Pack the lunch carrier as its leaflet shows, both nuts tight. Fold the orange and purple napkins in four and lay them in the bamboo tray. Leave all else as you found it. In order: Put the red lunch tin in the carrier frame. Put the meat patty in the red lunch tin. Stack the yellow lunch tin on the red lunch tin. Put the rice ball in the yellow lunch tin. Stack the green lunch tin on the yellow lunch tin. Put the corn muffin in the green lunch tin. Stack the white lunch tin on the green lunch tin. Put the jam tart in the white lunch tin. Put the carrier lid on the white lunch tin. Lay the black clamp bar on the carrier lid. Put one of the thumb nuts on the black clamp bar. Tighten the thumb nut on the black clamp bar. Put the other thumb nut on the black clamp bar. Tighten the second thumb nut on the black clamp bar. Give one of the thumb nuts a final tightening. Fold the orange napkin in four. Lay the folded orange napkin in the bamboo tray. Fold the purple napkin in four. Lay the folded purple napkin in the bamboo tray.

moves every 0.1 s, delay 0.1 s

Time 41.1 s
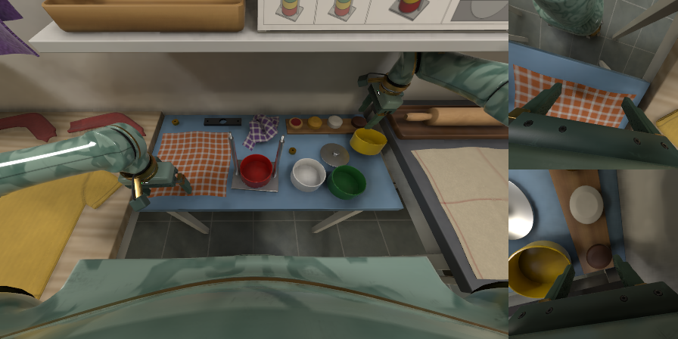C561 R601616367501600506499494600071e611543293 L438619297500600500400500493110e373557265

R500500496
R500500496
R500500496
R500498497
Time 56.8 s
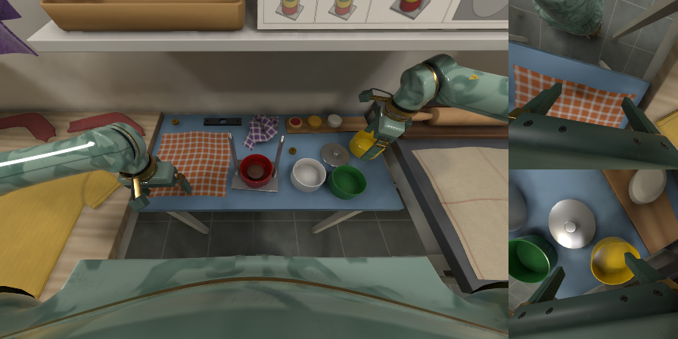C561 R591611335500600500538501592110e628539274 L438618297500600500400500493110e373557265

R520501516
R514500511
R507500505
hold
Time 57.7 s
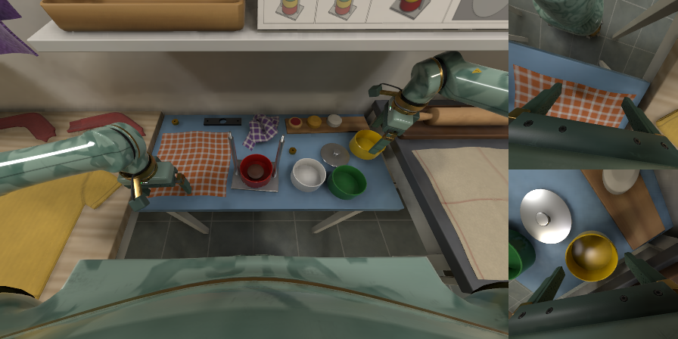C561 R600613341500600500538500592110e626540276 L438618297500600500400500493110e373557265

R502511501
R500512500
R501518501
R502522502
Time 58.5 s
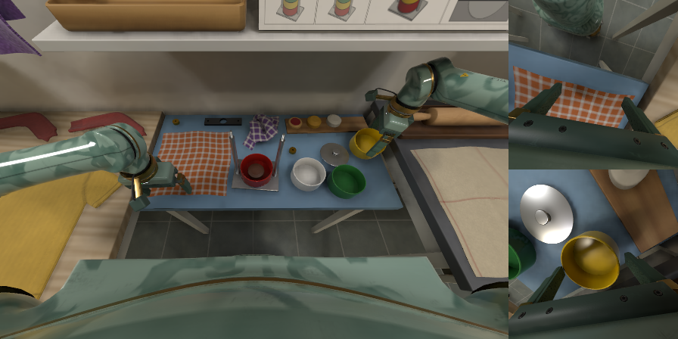C561 R600619342498600494537506593110e624543281 L438619298500600500400500493110e374557266

hold
hold
hold
hold
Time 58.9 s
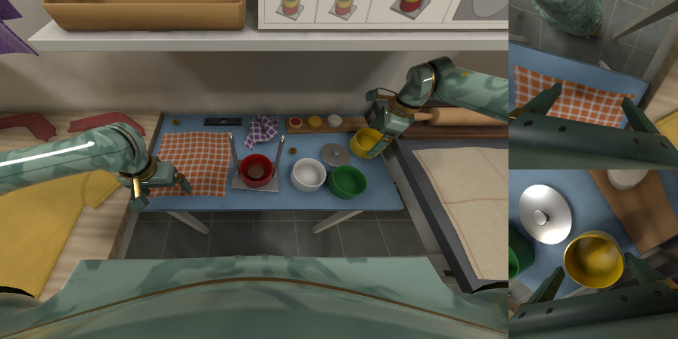C561 R600617341497600493537508592110e624542279 L438618297500600500400500493110e373557266

hold
L500500499
hold
hold
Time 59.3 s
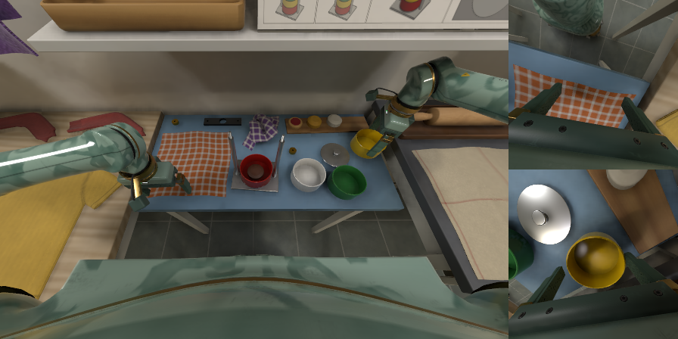C561 R600618341497600494537507593110e624542279 L438618297500600500400500493110e373557265

R500500500501501500500
R499500500502501499500
R499501499503500498500
R499502500504500498500
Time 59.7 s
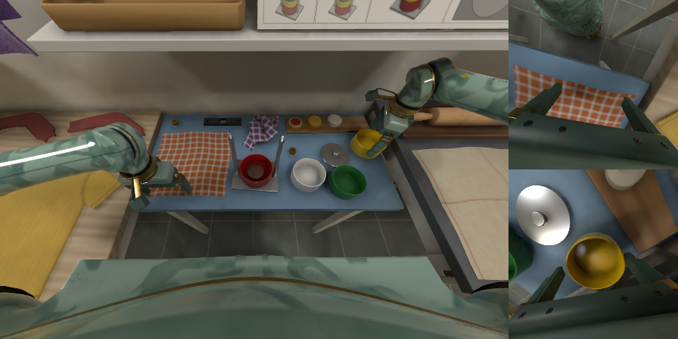C561 R600618341498600496538505592110e624542278 L438618297500600500400500493110e373557265

R499503500503501498500
R500505499502501499500
R500506499
R500506500
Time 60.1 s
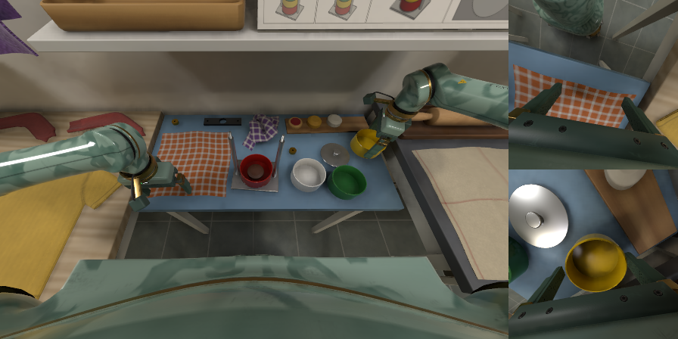C561 R600620341500600500539500592110e625543277 L438618297500600500400500493110e373557265

R499505500
R500504500
R500502499
hold
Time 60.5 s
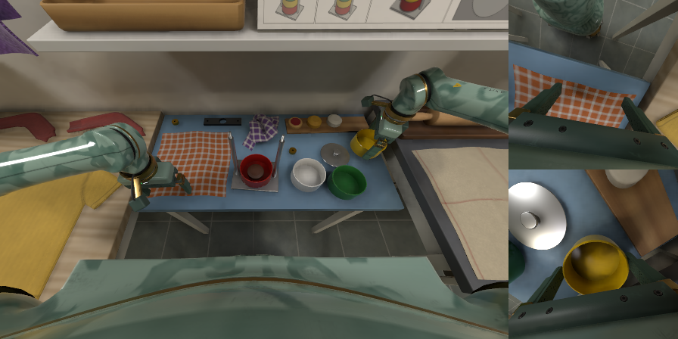C561 R600622341500600500539500592110e625544277 L438618297500600500400500493110e373557265

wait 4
R501500499
hold
hold
R500499500500500500496
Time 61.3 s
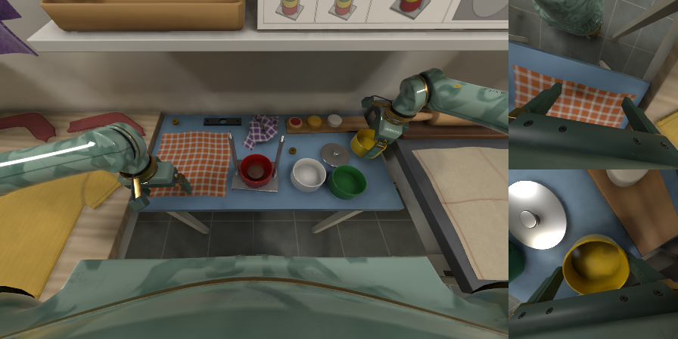C561 R600622341500600500539500592110e625544277 L438618297500600500400500493110e373557265

hold
R500499499500500500496
hold
R500500500500500500496
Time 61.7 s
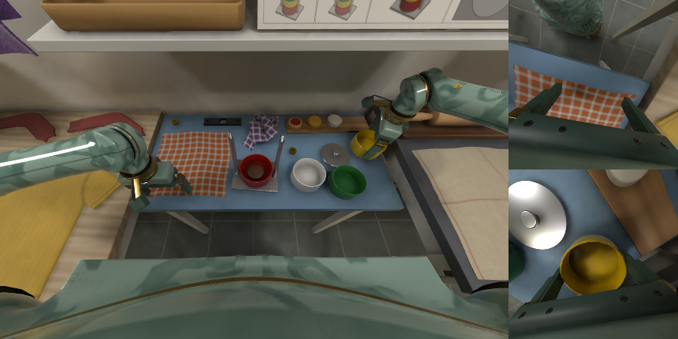C561 R600622341500600500539500592102e625544277 L438618297500600500400500493110e373557265

R500500500
R500500500500500500496
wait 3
R500497499
R500493498500499499500
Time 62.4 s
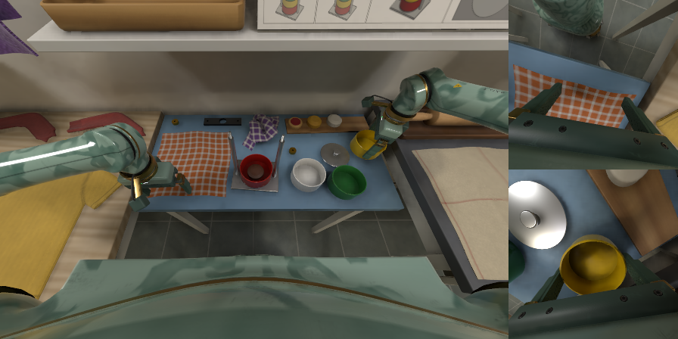C561 R600622341500600500539500592101e625544277 L438618297500600500400500493110e373557265

R500488497
R499484494501499500500
R497483486
R496483476
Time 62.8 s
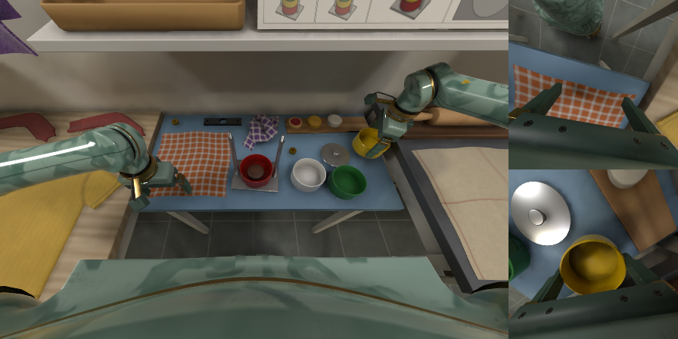C561 R600618340501600500538500593101e627542275 L438618297500600500400500493110e373557265

R494483470
R493485466
R493486463
R491486462
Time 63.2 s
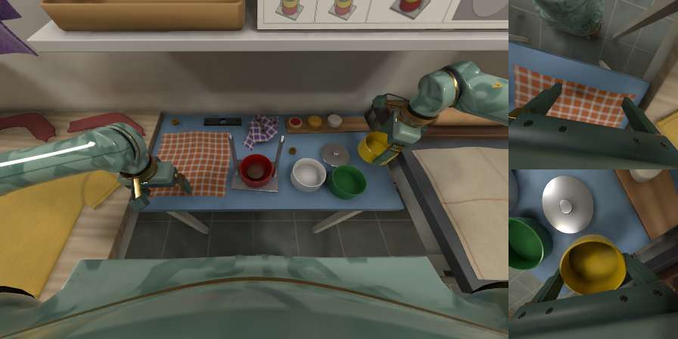C561 R598611329500600501538499593101e632539266 L438618297500600500400500493110e373557265

R483487465
R474489471
R463491480
R455493488
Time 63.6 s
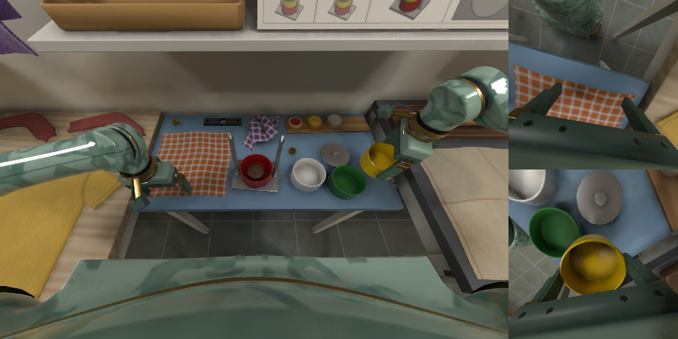C561 R592605314500600501538499593101e635538258 L438618297500600500400500493110e373557265

R453495491e486500531
R453495491e484499533
R453494491
R453495491
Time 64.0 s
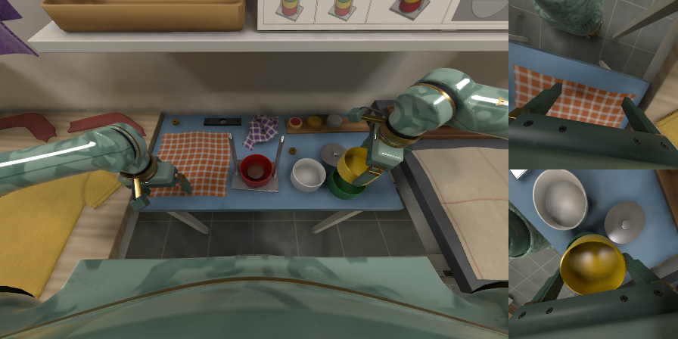C561 R572603308501600500538499593101e630538270 L438619297500600500400500493110e373557265

R453495491
R453495489
R456496486
R459498482
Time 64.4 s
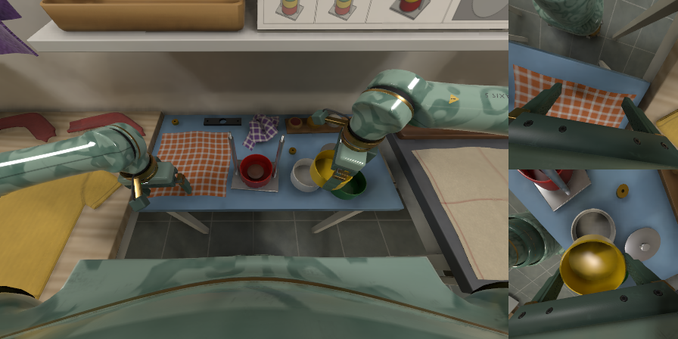C561 R552601304501600500538499593101e619539286 L438618297500600500400500493110e373557265

R462499480
R464499478
R464499479
R463499481
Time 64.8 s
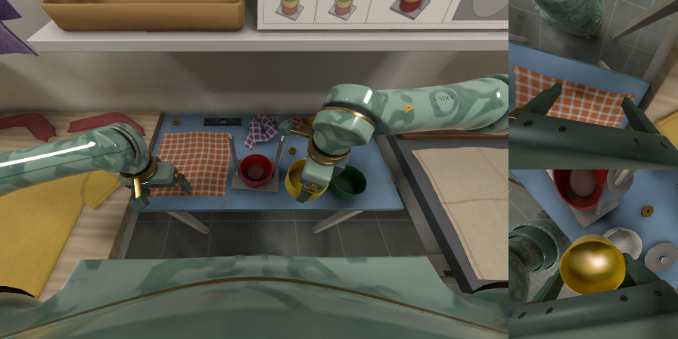C561 R532600295501600501538499593101e604542298 L438618297500600500400500493110e373557265

R463500486
R463500493
R464500498
R467500501
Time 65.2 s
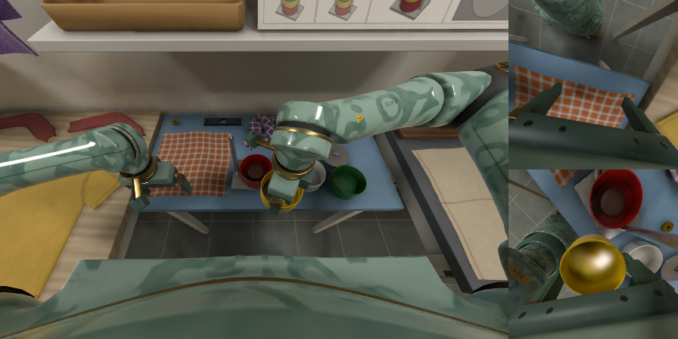C561 R515600289501600501538499593101e585544307 L438618297500600500400500493110e373557265

R474500507
R482500513
R488500513
R492499509
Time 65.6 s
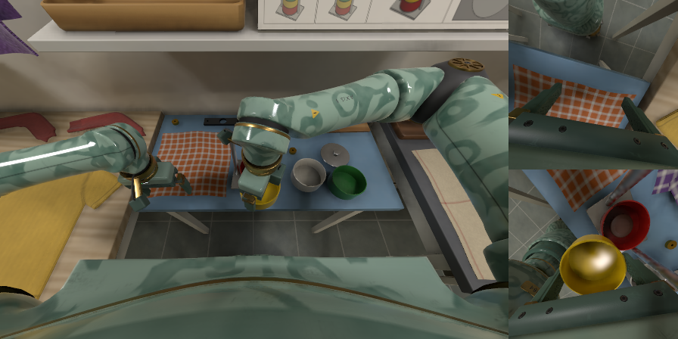C561 R504600292501600500538499593101e573545309 L438618297500600500400500493110e373557265

R495499505
hold
hold
hold
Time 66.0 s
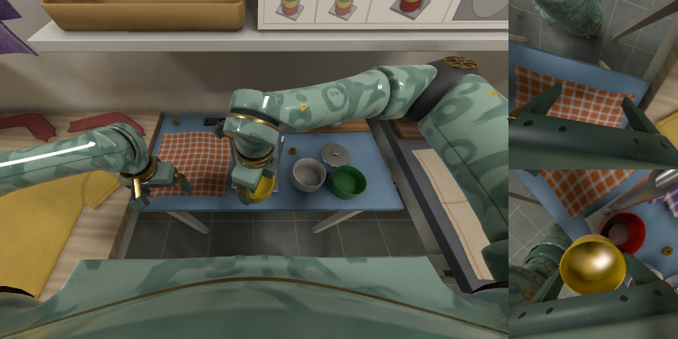C561 R501600295500600501538499593101e572544310 L438618297500600500400500493110e373557265

hold
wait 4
R501499503
R501499507499501500500
R501500512
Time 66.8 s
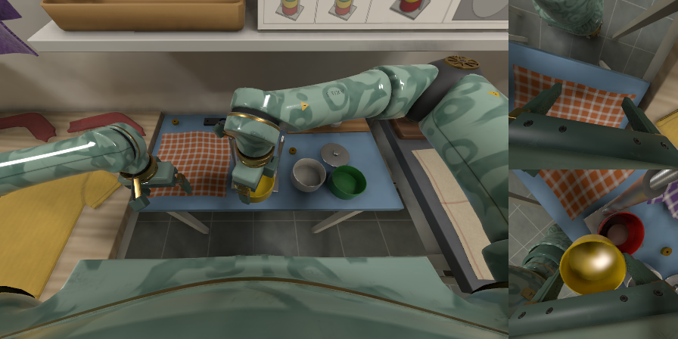C561 R501600296500600500538499593101e572544310 L438618297500600500400500493110e373557265

R501500516
R501499519
R502500520
R502500520
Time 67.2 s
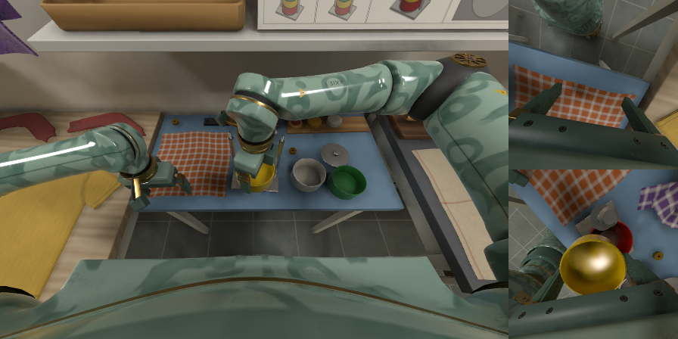C561 R502601304500600499538500592101e573543310 L438618297500600500400500493110e373557265

R502500520
R502502518
R501504514
R500507507
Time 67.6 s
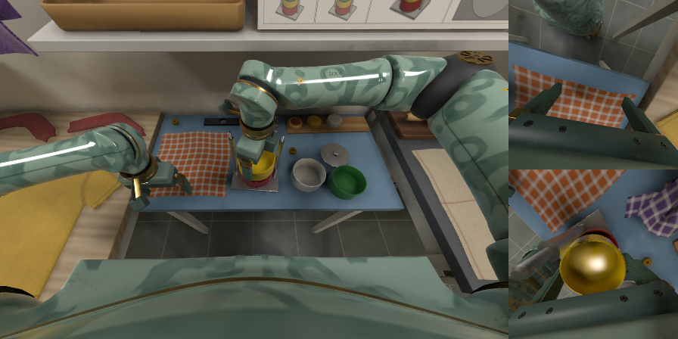C561 R502602312501600499538500592101e574543310 L438618297500600500400500493110e373557265

R500509502
R500509500
R500508499
R500507499
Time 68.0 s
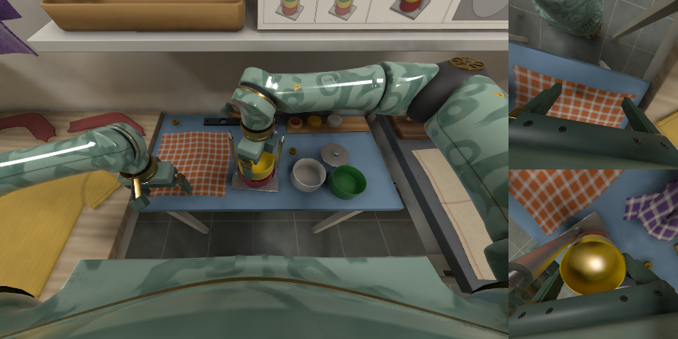C561 R502606313500600500538500592101e574545309 L438618297500600500400500493110e373557265

R500505499
R501503499
R501503500
R500502500
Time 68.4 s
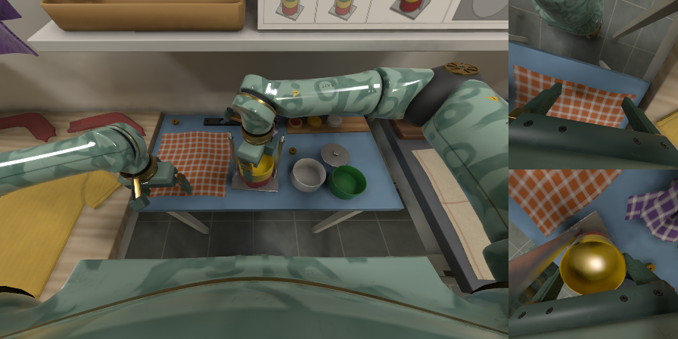C561 R502608313500600500538500592101e574546309 L438618297500600500400500493110e373557265

R500501499
R500501499
hold
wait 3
R500501500500500500510
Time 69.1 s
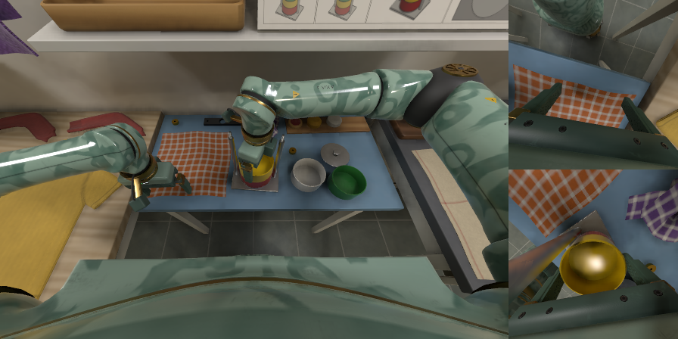C561 R502609313500600500538500592101e574547309 L438618297500600500400500493110e373557265

hold
hold
hold
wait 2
R500497499
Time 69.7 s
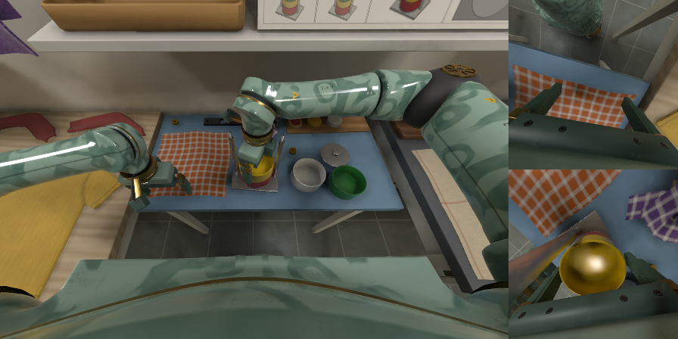C561 R502609313500600500538500592110e574547309 L438618297500600500400500493110e373557265

R500492499
R500487499
R500482499
R500480496
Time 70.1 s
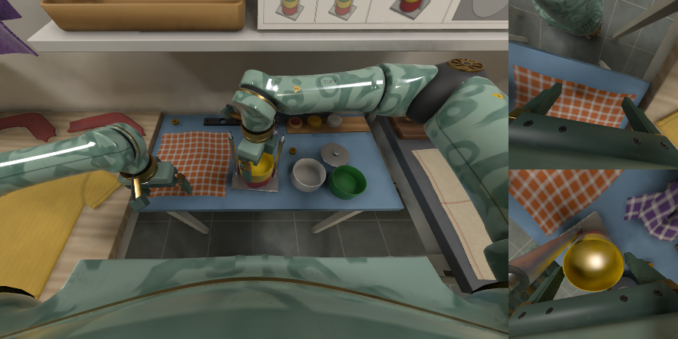C561 R502605313500600500538500592110e574545309 L438618297500600500400500493110e373557265

R500482491
R499487482e500498500
R498494473
R497499468
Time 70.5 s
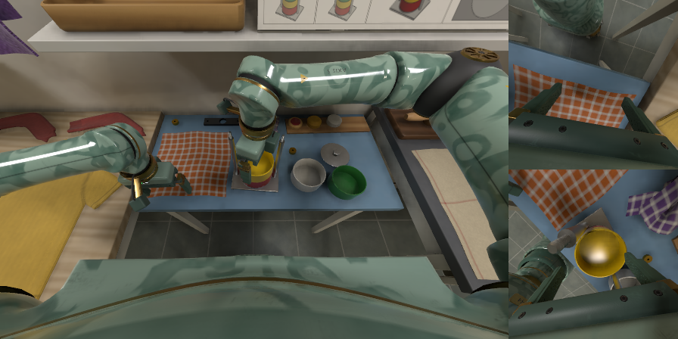C561 R502599308500600500539500592110e574542310 L438619297500600500400500493110e373557265

R497500466
R498500470
R498500477
R499500485
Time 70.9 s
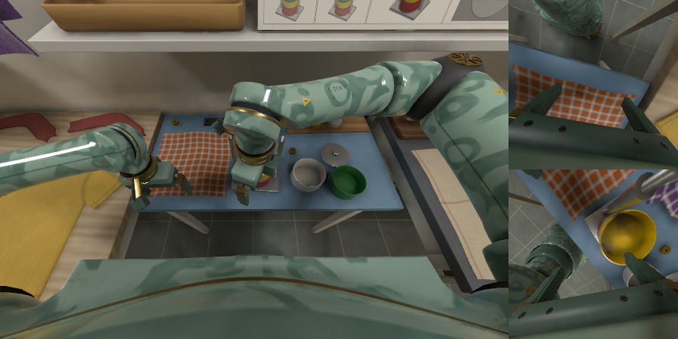C561 R501599294500600500538500592110e572543310 L438619297500600500400500493110e373557265

hold
hold
hold
R509499497500499501496
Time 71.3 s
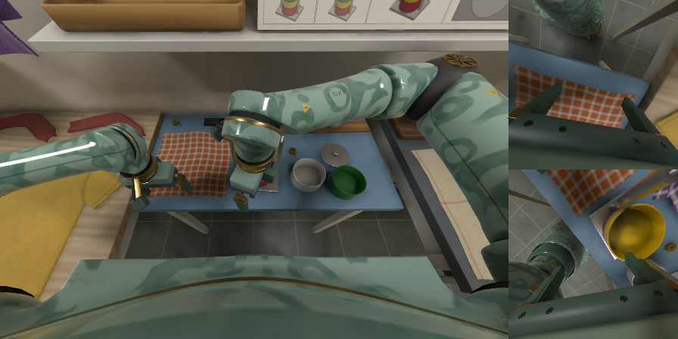C561 R501599292500600500538500592110e571544310 L438619297500600500400500493110e373557265

R519499495
R531499496500500500496
R539501499
R542502503500500500496
